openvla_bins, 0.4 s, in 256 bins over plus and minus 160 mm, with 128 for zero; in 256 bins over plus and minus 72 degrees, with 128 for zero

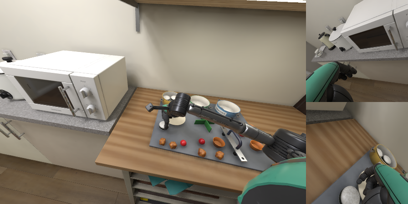R 59 103 552, -5 80 60, -8 -60 80, 39, tips 15 10 124, 15 84 125, 6 44 74, -10 40 66, -21 39 60. L -445 30 166, -6 80 59, 52 53 -67, 96, tips 15 12 123, 21 -106 124, 4 -106 125, -13 -107 122, -28 -104 102. Base. Camera 460, 5 -80 -59

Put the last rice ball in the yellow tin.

128 139 136 128 129 128 108 128 128 128 128 128 128 128 128 128 128 128 128 128 128 128 128 128 128 128 128 128 255 128 128 128 128 128 128 128 128 128 128 128 128 128 128 128 128 128 128
